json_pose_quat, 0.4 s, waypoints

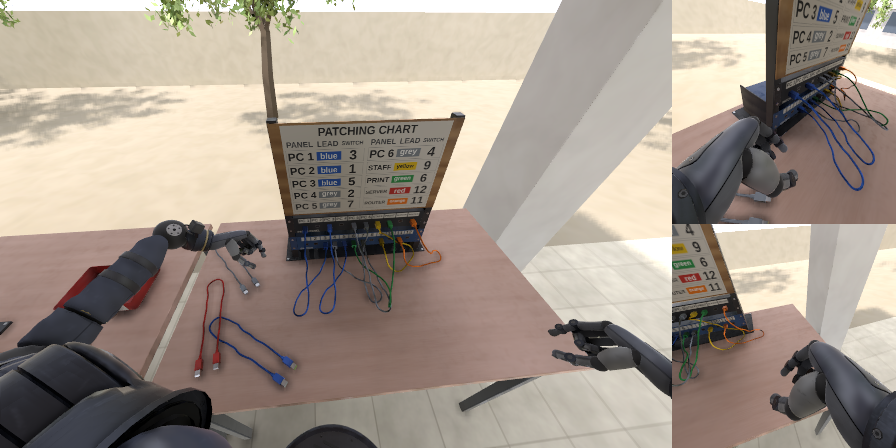R 444 -331 995, 9 64 -77, 99 -14 0, 17, tips 15 24 124, 15 70 125, 6 43 74, -10 40 66, -21 39 60. L 451 396 945, -7 -66 -75, -100 10 0, 17, tips 15 -24 124, 15 -70 125, 7 -43 74, -10 -40 66, -21 -39 60. Base. Head 20 42. Camera 129 29 1471, 70 25 -67, 34 -94 0
{"right": {"position": [0.444, -0.331, 0.995], "rotation": [0.225, -0.711, -0.614, -0.257], "gripper": 0.017, "thumb": [0.015, 0.024, 0.124], "index": [0.015, 0.070, 0.125], "middle": [0.006, 0.043, 0.074], "ring": [-0.010, 0.040, 0.066], "little": [-0.021, 0.039, 0.060]}, "left": {"position": [0.451, 0.396, 0.945], "rotation": [0.264, 0.629, -0.692, 0.237], "gripper": 0.017, "thumb": [0.015, -0.024, 0.124], "index": [0.015, -0.070, 0.125], "middle": [0.007, -0.043, 0.074], "ring": [-0.010, -0.040, 0.066], "little": [-0.021, -0.039, 0.060]}, "base": [0.000, 0.000, 0.000], "head": [0.348, 0.732]}

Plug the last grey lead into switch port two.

{"right": {"rotation": [0.225, -0.712, -0.613, -0.258], "middle": [0.006, 0.044, 0.074]}, "left": {"position": [0.453, 0.464, 0.851], "rotation": [0.320, 0.482, -0.792, 0.194], "little": [-0.021, -0.039, 0.059]}}
